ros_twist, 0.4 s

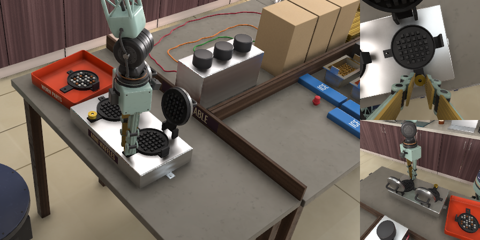R 657 210 40, 0 0 -100, 84 -54 0, 27. Base. Camera 1351 -632 1045, -41 66 -63, 80 60 10

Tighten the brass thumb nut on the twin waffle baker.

twist: {linear: {x: 0.000, y: 0.000, z: 0.000}, angular: {x: 0.00, y: 0.00, z: -1.53}}
gripper: {position: 0.000}
cmd_vel: {linear: {x: 0.000, y: 0.000}, angular: {z: 0.000}}
